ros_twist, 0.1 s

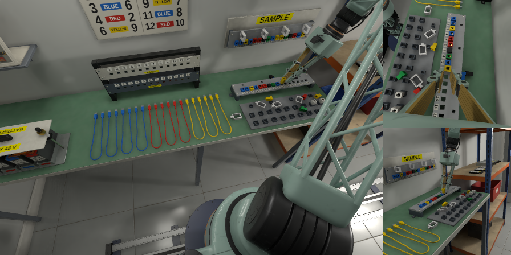R 667 -495 940, 0 38 -92, 100 0 -1, 21. Base. Camera 48 195 1579, 53 -12 -84, -22 -98 0

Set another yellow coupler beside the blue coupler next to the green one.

twist: {linear: {x: -0.004, y: 0.002, z: -0.012}, angular: {x: 0.00, y: 0.00, z: 0.00}}
gripper: {position: 0.013}
cmd_vel: {linear: {x: 0.000, y: 0.000}, angular: {z: 0.00}}
